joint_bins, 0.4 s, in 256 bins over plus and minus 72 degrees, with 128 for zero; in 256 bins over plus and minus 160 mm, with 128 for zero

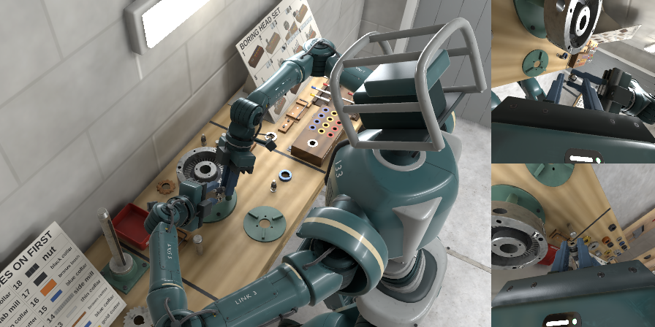R joints 88 20 -87 105 -90 67 27, 393 74 199, 1 43 -90, -85 47 22, 17. L joints 92 65 -104 113 -36 43 25, 406 117 216, -1 -87 -50, 15 -50 86, 34. Torso joints 386. Base. Camera -70 725 1219, 35 -55 -76, -85 -53 0

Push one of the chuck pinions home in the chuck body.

128 128 128 128 128 128 126 0 146 140 124 137 103 148 150 79 128 128 128 128
